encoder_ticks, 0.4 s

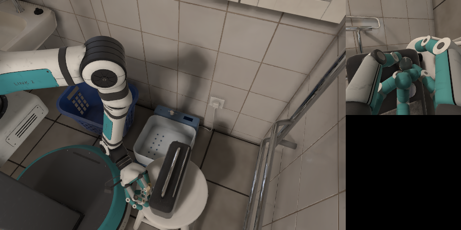R joints 58 83 113 57 -77 -115, 93 -444 510, -46 -81 -36, 78 -18 -59, 25, tips 0 -19 148, 43 -14 147, 11 17 145, 13 -18 90, 15 5 117. Torso joints 527. Camera -61 -602 1376, 51 21 -83, 38 -93 0
2711,2988,3335,2699,1172,736,25,0,-19,148,43,-14,147,11,17,145,13,-18,90,15,5,117,527

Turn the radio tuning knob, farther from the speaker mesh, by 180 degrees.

2712,2987,3337,2697,1170,737,9,0,-1,137,42,-14,146,1,2,135,12,-17,94,17,6,113,527
